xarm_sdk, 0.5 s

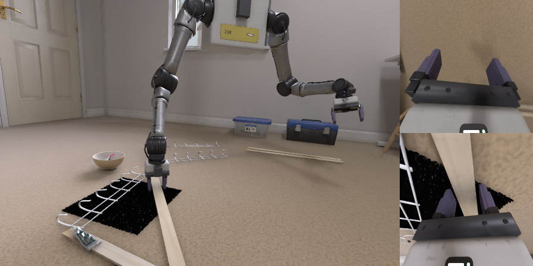R 288 -420 12, 0 0 -100, -4 100 0, 50. L 377 447 312, 49 -20 -85, -67 -70 -23, 94. Base. Camera 1124 -494 412, -94 28 -20, 28 96 5
right.set_servo_cartesian([287.7, -420.2, 12.1, 179.8, 0.0, -177.9])
right.set_gripper_position(449)
left.set_servo_cartesian([377.1, 447.1, 312.3, -165.2, -28.4, -50.9])
left.set_gripper_position(850)
base.move(0.0, 0.0, 0.0)

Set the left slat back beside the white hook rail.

right.set_servo_cartesian([287.7, -420.1, 10.1, 179.9, 0.0, -177.9])
right.set_gripper_position(7)
left.set_servo_cartesian([377.1, 447.0, 312.2, -165.2, -28.4, -50.9])
base.move(0.1, 0.1, 0.0)
